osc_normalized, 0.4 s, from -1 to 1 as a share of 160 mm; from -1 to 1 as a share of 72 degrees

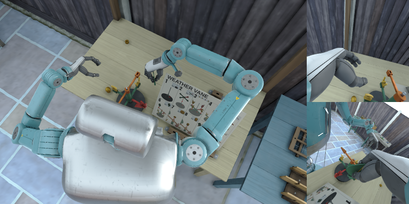R 383 -87 314, -18 0 -98, 7 100 -2, 0, tips 15 39 124, 24 50 126, 7 54 125. L 447 201 263, 7 -76 -64, -100 -9 0, 48, tips 15 -15 124, 24 -78 125, 6 -78 125. Base. Camera -86 -123 1266, 35 3 -94, 6 -100 -1

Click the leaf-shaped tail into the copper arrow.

[0.000, 0.000, 0.000, 0.000, 0.000, 0.000, 0.99, 0.000, 0.000, 0.000, 0.007, 0.010, -0.001, 0.000, 0.000, 0.000, 0.000, 0.000, 0.000, 0.000, 0.000, 0.000, 0.00, 0.000, 0.000, 0.000, 0.000, 0.000, 0.000, 0.000, 0.000, 0.000, 0.358, 0.662, -0.164]
